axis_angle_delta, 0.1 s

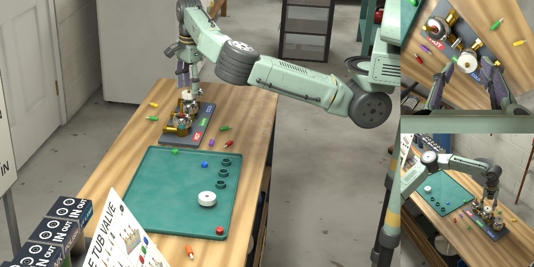R 774 -153 140, 0 0 -100, 78 -62 0, 57. Camera 205 1430 869, 28 -84 -47, -95 -32 1

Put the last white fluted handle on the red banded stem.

position: -0.7 1.2 3.0; gripper: 5.9
